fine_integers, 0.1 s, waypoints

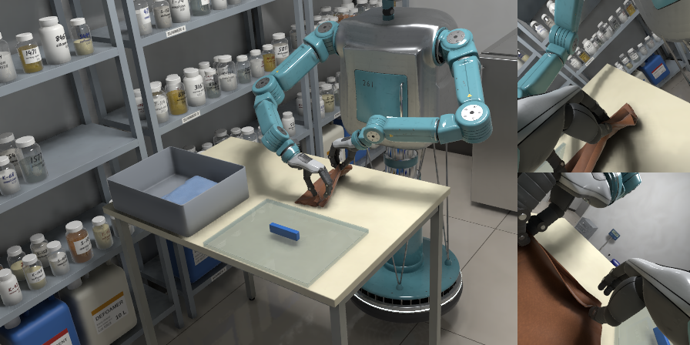R 510 -6 41, 0 25 -97, 1 97 25, 34, tips 15 22 124, 21 72 126, 4 72 126. L 359 -27 59, 0 -24 -97, 1 97 -24, 0, tips 14 -44 122, 18 -57 125, 4 -54 124. Base. Camera 1858 994 953, -66 -61 -44, -63 76 -12
51044,-573,4138,-118,-31158,-3952,3444,1462,2233,12415,2120,7169,12551,424,7185,12555,35919,-2676,5929,154,31191,-3748,0,1405,-4386,12186,1843,-5739,12498,422,-5380,12423,0,0,0

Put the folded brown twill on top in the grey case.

50486,-120,3741,-135,-31282,-2527,4402,1463,1756,12413,2117,7655,12549,425,7672,12554,35896,-2664,5872,155,31190,-3751,0,1887,-6531,11158,1978,-3890,11676,468,-4606,12045,0,16,-1
